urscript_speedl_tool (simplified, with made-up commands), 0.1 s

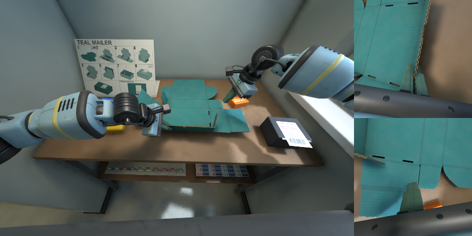R 225 350 418, -29 95 14, -23 -21 95, 0. L -35 402 301, 52 80 30, -7 39 -92, 3. Base. Head -2 49. Camera 457, 0 75 66, 100 0 0

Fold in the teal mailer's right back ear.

right: speedl(in_tool([-0.206, 0.141, 0.020, -0.38, 0.46, 0.94]), a=5)
right: rq_move(255)
left: speedl(in_tool([0.005, -0.011, -0.021, 0.05, 0.19, -0.11]), a=5)
left: rq_move(255)
set_base([0.000, 0.000, 0.00])
set_head([0.00, 0.00])
